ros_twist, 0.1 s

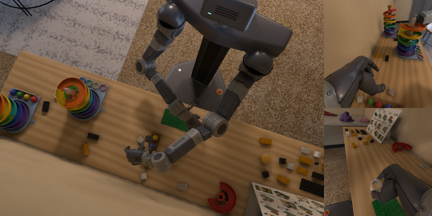R 331 143 801, -41 23 -88, 52 85 -2, 20, tips 15 22 124, 15 70 125, 7 43 67, -10 40 59, -21 40 54. L 639 -86 977, -35 -30 -89, -70 72 3, 27, tips 15 -17 125, 15 -76 126, 6 -43 74, -10 -40 66, -22 -39 60. Base. Camera 646 75 2250, -18 -11 -98, -50 86 0

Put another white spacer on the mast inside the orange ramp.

right_twist: {linear: {x: 0.097, y: -0.189, z: 0.113}, angular: {x: 0.01, y: -0.01, z: -0.32}}
right_gripper: {position: 0.005}
right_thumb: {thumb_x: 0.000, thumb_y: 0.000, thumb_z: 0.000}
right_index: {index_x: 0.000, index_y: 0.000, index_z: 0.000}
right_middle: {middle_x: 0.000, middle_y: 0.000, middle_z: 0.000}
right_ring: {ring_x: 0.000, ring_y: 0.000, ring_z: 0.000}
right_little: {little_x: 0.000, little_y: 0.000, little_z: 0.000}
left_twist: {linear: {x: 0.000, y: 0.000, z: 0.000}, angular: {x: 0.00, y: 0.00, z: 0.00}}
left_gripper: {position: 0.027}
left_thumb: {thumb_x: 0.000, thumb_y: 0.000, thumb_z: 0.000}
left_index: {index_x: 0.000, index_y: 0.000, index_z: 0.000}
left_middle: {middle_x: 0.000, middle_y: 0.000, middle_z: 0.000}
left_ring: {ring_x: 0.000, ring_y: 0.000, ring_z: 0.000}
left_little: {little_x: 0.000, little_y: 0.000, little_z: 0.000}
cmd_vel: {linear: {x: 0.000, y: 0.000}, angular: {z: 0.00}}
